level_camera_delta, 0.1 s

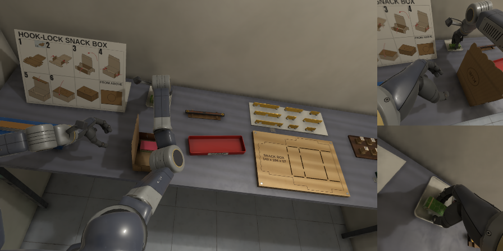R -14 863 729, -4 100 -6, 16 7 99, 41, tips 15 19 125, 24 75 126, 6 75 126, -10 40 66, -22 39 59. L -193 766 443, 59 81 -1, 6 -6 -100, 50, tips 15 -14 125, 24 -79 126, 6 -80 125, -10 -41 66, -21 -39 60. Base. Camera 884, 12 82 56, 99 -15 0

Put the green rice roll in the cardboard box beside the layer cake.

R500499499500500500499t500500500i500500500r500500500l500500500 L500500500t500500500i500500500m500500500r500500500l500500500 B500500500
